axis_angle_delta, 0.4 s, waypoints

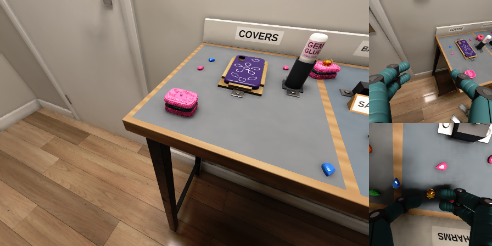R 443 -583 19, 2 0 -100, 30 95 1, 28, tips 0 -23 129, 12 22 130, -12 21 131. L 519 194 248, 52 -56 -64, -73 -68 1, 75, tips 0 46 146, 12 -45 147, -12 -45 147. Base. Head -6 45. Camera 189 -8 192, 71 -7 -70, -10 -99 0

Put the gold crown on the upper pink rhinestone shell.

right position: 0.0 -0.1 -1.1; rotation: -0.91 -0.39 0.16 0.1; gripper: 2.7; thumb: 0.0 0.1 -0.1; index: 0.0 0.0 0.0; middle: 0.0 0.0 0.0
left position: 0.0 0.0 0.1; gripper: 7.5; thumb: 0.0 0.0 0.0; index: 0.0 0.0 0.0; middle: 0.0 0.0 0.0
base: 0.0 0.0 0.0
head: 0.1 0.0
